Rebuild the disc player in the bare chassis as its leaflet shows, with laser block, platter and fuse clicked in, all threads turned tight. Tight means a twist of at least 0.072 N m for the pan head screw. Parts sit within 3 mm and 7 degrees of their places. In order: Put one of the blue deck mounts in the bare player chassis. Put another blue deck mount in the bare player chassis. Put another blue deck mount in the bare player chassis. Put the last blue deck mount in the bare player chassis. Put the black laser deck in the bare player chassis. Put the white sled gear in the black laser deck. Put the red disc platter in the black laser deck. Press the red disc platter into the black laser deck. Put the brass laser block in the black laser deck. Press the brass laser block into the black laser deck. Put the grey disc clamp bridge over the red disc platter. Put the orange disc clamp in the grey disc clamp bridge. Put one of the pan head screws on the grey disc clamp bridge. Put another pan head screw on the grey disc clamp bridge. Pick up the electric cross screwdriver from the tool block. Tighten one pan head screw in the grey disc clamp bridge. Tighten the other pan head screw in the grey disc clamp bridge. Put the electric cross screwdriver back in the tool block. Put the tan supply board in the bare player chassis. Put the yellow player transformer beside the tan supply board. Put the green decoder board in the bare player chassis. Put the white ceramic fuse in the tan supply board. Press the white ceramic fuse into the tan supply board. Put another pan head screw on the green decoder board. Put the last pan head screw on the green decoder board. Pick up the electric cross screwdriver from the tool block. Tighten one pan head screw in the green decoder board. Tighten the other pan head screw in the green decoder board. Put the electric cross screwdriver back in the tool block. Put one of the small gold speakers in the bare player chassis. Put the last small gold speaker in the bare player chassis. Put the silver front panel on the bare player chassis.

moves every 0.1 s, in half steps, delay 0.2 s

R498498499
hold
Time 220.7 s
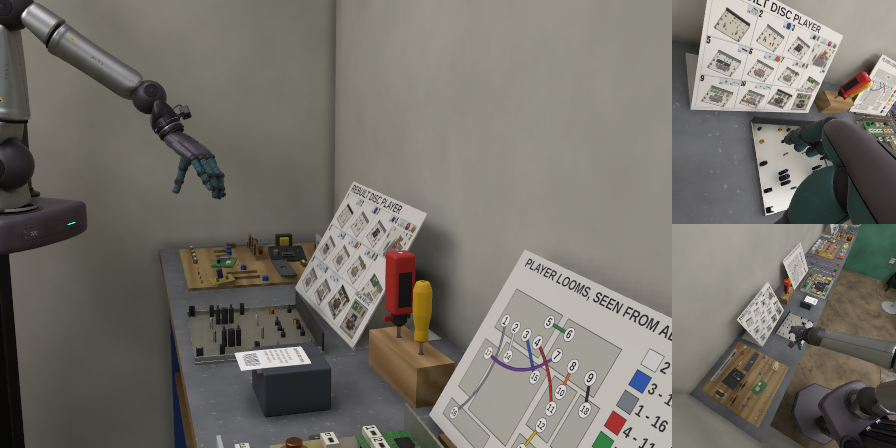C512 R422570668500600500593500463096t515488623i521606624m504606625r487607622l472604602e321470673

Ri501500500r500489501l500498501
Ri502500500m501500500r500458494l502476507
Ri502500500m502500500r502437467l506446496
Rm502500500r503451448l507440468
Rr502479458l505463455
Rl501490466
hold
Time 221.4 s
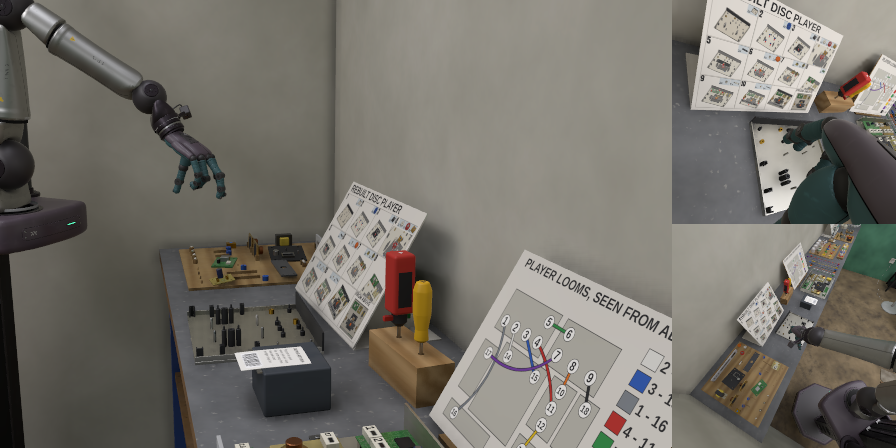C512 R422570668500600500593500463096t515488623i523605624m506606625r490540579l478540585e321470673

Rr500500498l500502495
Rr500500498l500501497 B501500504
Rr500500498l501500498 B504499513
Rr500500498 B508497526
R499500497 B513495539
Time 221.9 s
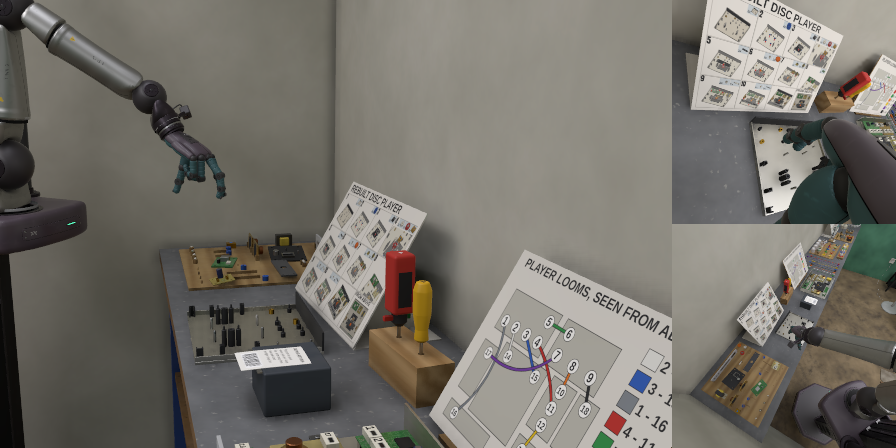C512 R423570669500600500593500463096t515488623i523606624m506606625r490539569l478539560e322470673

B517494551
Rr500501499 B520494561
B522493569
B524493574
B525493578
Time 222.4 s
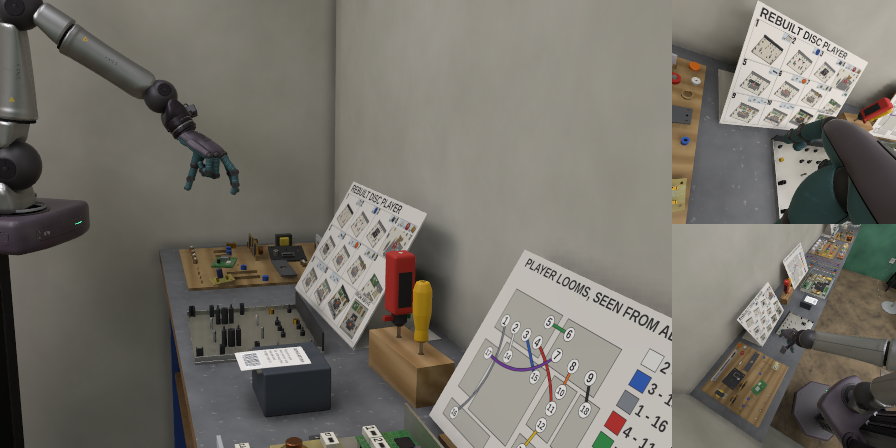C512 R430570688500600500598500482096t515488623i523606624m506606625r490540567l479539560e330470672

B526493579
B525492578
B524492574
B522493568
B520494560
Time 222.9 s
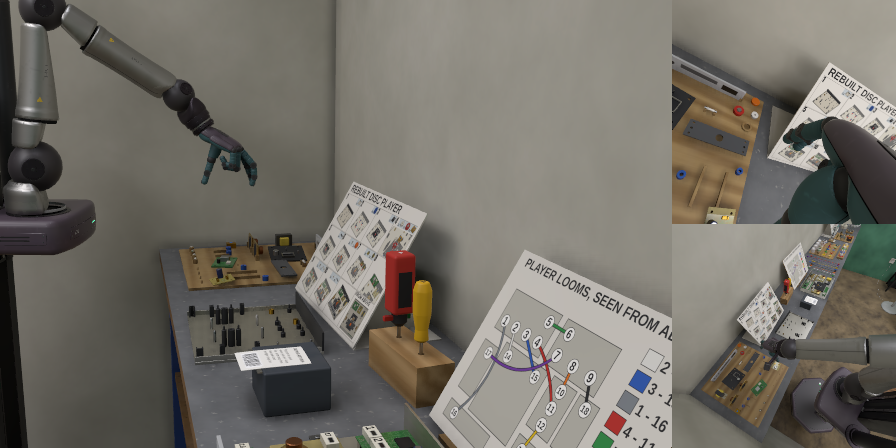C512 R434570714500600500600500508096t515488623i523606624m506606625r490540567l479539560e342470673

B516495550
B512496539
B508498526
B504499512
hold
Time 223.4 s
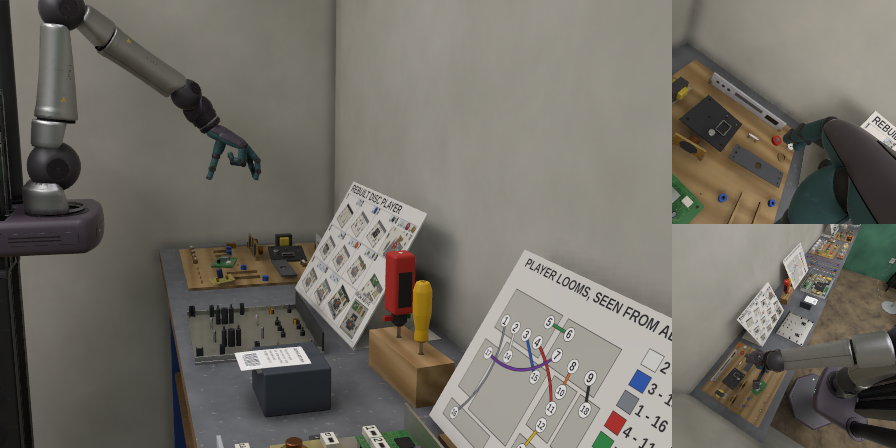C512 R432570733500600500597500526096t515488623i523606624m506606625r490540567l479539560e349470676

hold
R492490491500504500500t500503501i500496501m500496500 B500500500
R484486484500510500500t500512501i500485501m500488500
R467502465500520500500m500488500
R456530446500526500500t500512500i501489500m500488500
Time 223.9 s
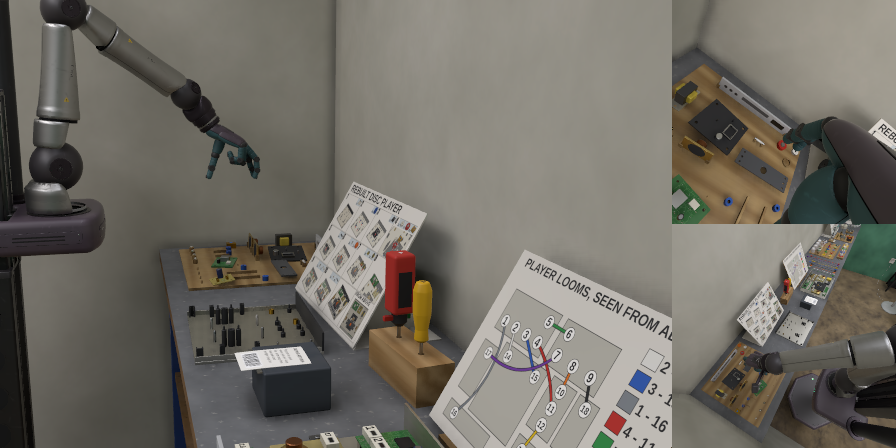C512 R432569734500600500596500526096t515490624i523602625m506604625r490540567l479539560e348470675

R460572435500526500500t500511500i501489500m500488500
R475606440500520500500t500513500i500488500m500488500
R507632464500512500500t500513500i500489500m500488500
R536642492t500511500i500488500m500488500
R560646523t500510500i500488500m500488500
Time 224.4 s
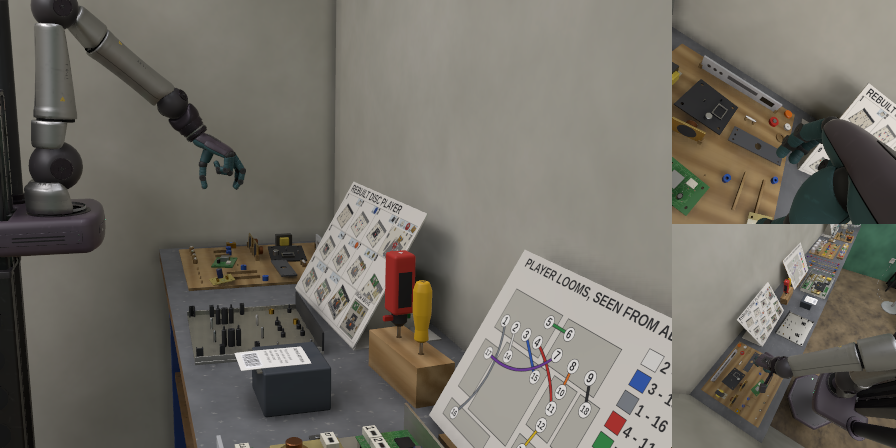C512 R426583724500600500599500511052t515513624i524579626m506581625r490540567l479539560e349471677

R568644538t500509500i500494500m500489500e641566626
R561638540t500508500i500496500m500495500e636578609
R546628533t500503500m500497500
R527604521t500499500
R513576512t500504499i499496499m500496499r500500499l500501499
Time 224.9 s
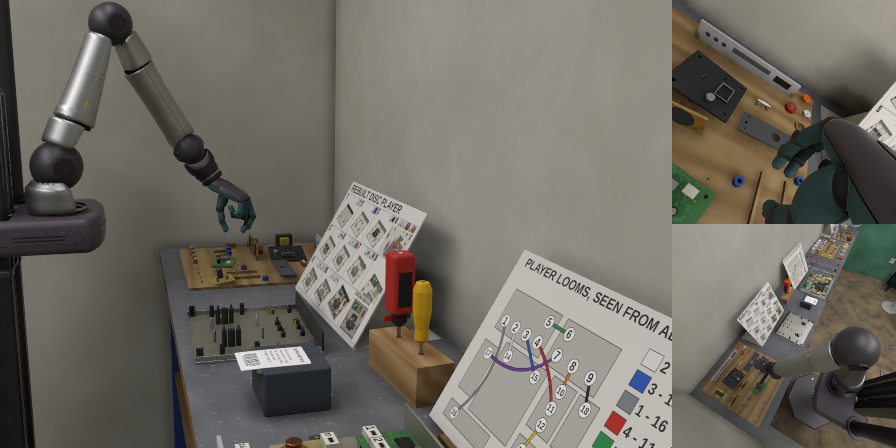C512 R436609729499600499599501510027t515525625i524568626m506568625r490540567l479539560e377483699

R505544504t500501500i500499500m500499500l500501500
Rt500505499i500498499m500498499r500500499l500500499
Rt500501500i500502500m500502500l500500501
hold
Rt500499501
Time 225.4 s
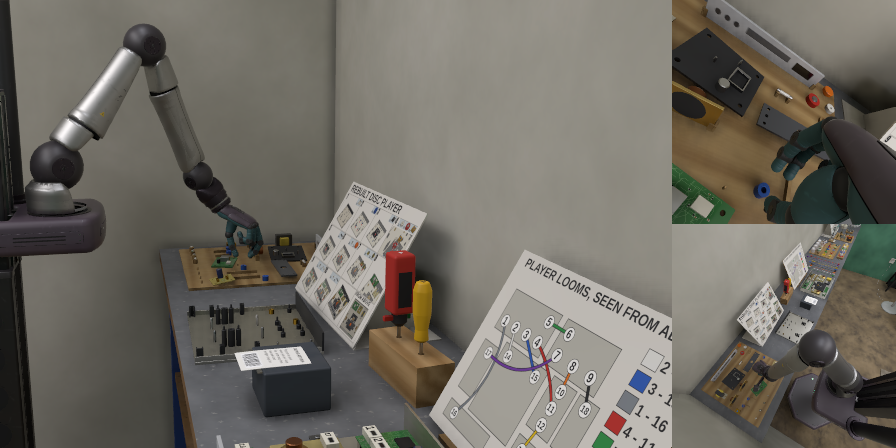C512 R439622731500600500599500510021t515528624i524564625m506565625r490540566l479539559e386489702

hold
hold
hold
R497498495
hold
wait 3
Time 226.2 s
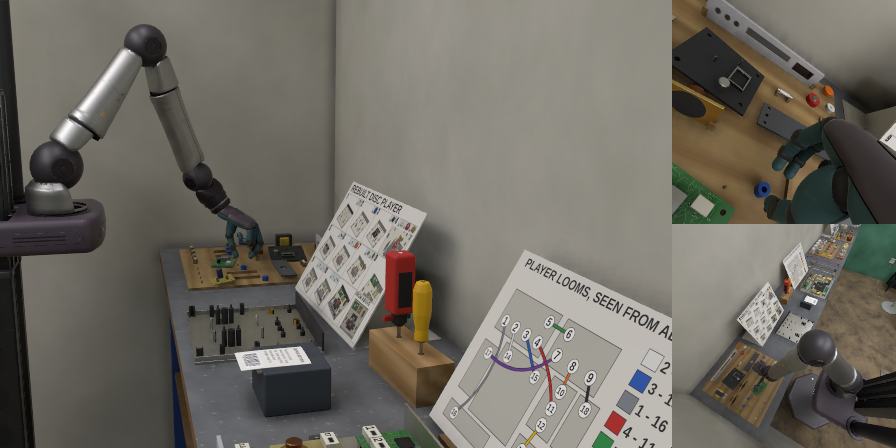C512 R439622731500600500599500510024t515527625i523567625m506567625r490540566l479539560e386489702

R498516499
R498532499501500498500
R498544499
R498540499
R498526499
hold
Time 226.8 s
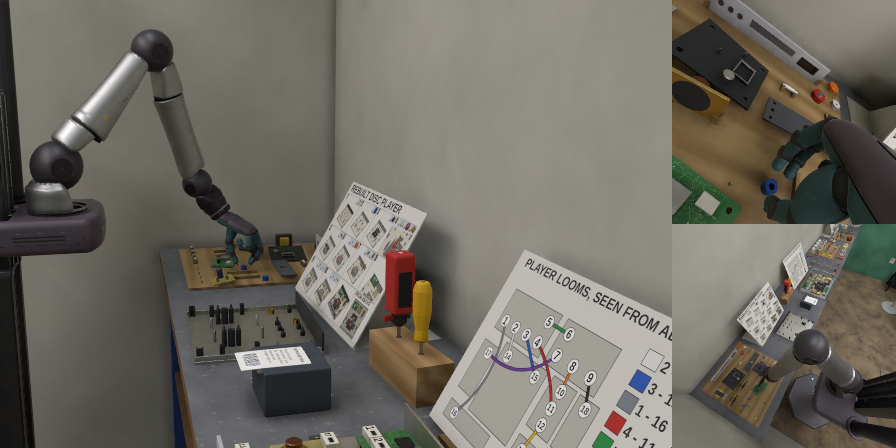C512 R439628731500600500600500510024t515527625i523567625m506567625r490540566l479539560e392494703

R498504499
hold
R499500497
hold
Rt500506499i500496500m500496500
hold
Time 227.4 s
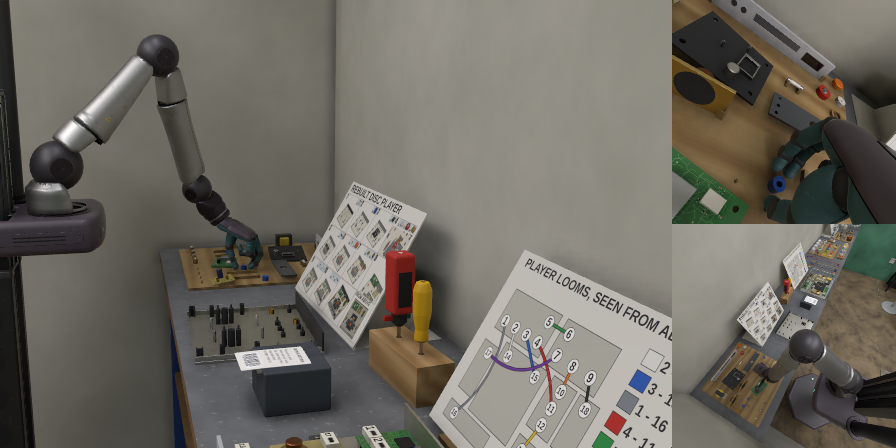C512 R439630731501600500599499510024t515527625i523567625m506567625r490540566l479539560e393495703

Rt500506500i500496500m500496500
Ri500496500m500496500
Rt500503500i500496500m500496500
Rt500504500i500495500m500495500
Rt500503500i500495500m500495500
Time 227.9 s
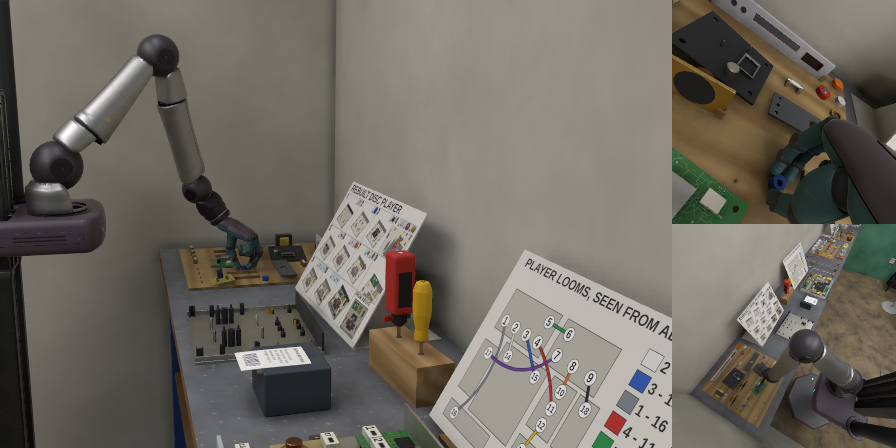C512 R439630731500600500599500510011t515534625i523560625m506560625r490540566l479539560e393495703

Rt500501500i500499500m500500499
Rt501508497i499498498m500498498r500500499l500500499
Rt501514495i499495498m500496498r500500497l501500497
Rt502516494i499493497m500493497
Rt501514495i499492497r500500497l501500497
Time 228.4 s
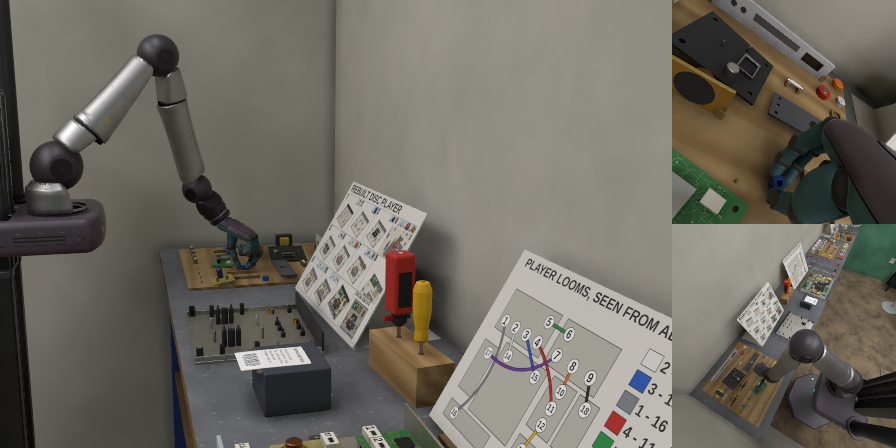C512 R439630731500600500599500510007t515537624i524559625m506559625r490540564l479539558e393495703

Ri498491497m500492497r500500497
Rl500500498
Rr500500497l500500498
hold
Rt502514495r500501497l500501498
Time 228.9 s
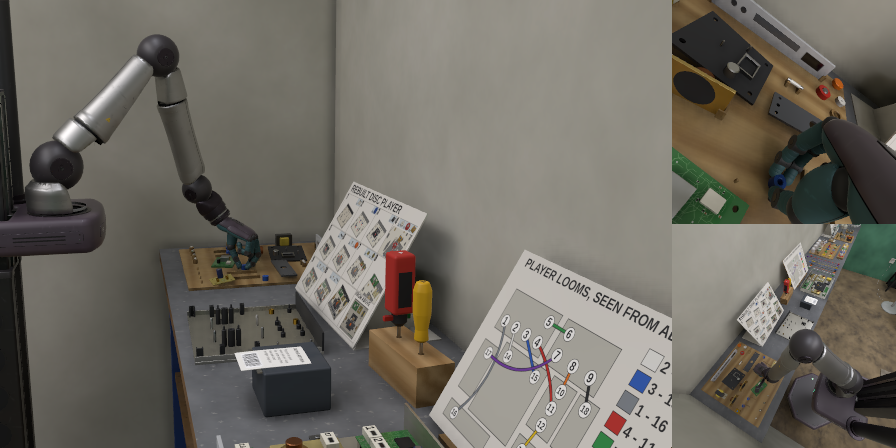C512 R439630731500600500599500510006t515537624i524558625m507558625r490540559l479540554e393495703

hold
R499494497l500501498
R499478497e479484500
R499454496r500501499l500501498e459468496
R507422490e433446485
R518394476e414432475
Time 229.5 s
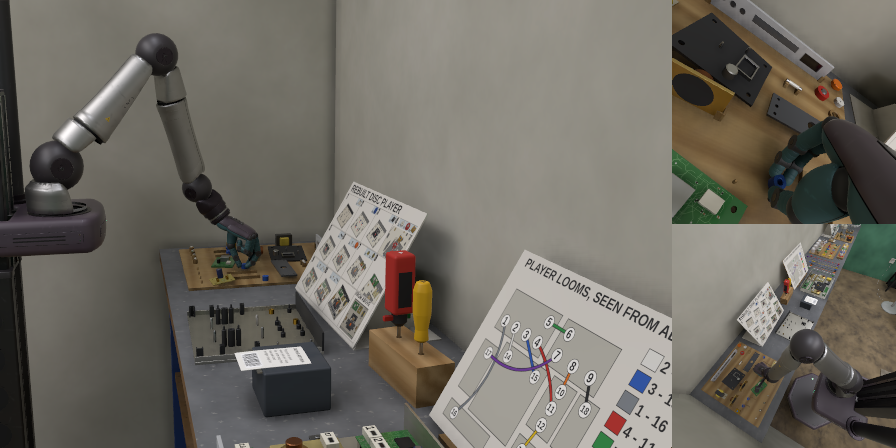C512 R439627731500600500599500510006t515537624i524558625m507558625r490541557l478541552e391493703

R536384451500502500500r499501499
R554386422500504500500
R564404394500506500500
R569422375502506501500
R561440360500506500500e488478431
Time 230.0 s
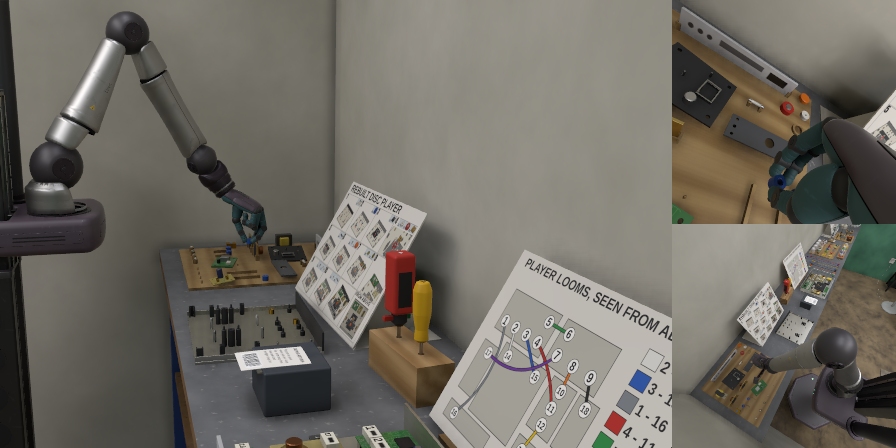C512 R446606720500600500600500508006t515537624i524558625m507558625r490542556l478542551e375481696

R550454352500506500500
R538466351500506500500
R527474353500506500500e506488393
R518480357500506500500e501492396
R509484358500506500500e494496398
